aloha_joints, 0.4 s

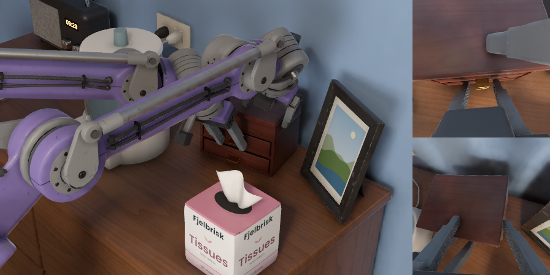R joints 3 50 79 32 60 151, 751 -112 135, 41 43 -80, 33 -89 -31, 75. L joints -23 45 96 -21 55 44, 702 -66 66, 53 5 -85, 22 -97 7, 40. Torso joints 287. Camera -136 -830 823, 59 59 -55, 71 -71 0
[-0.399, 0.782, 1.673, -0.370, 0.968, 0.761, 0.50, 0.056, 0.871, 1.385, 0.554, 1.054, 2.641, 0.94, 0.287]

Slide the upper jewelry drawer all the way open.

[-0.399, 0.781, 1.671, -0.370, 0.967, 0.761, 0.00, 0.050, 0.878, 1.385, 0.534, 1.053, 2.641, 0.90, 0.286]
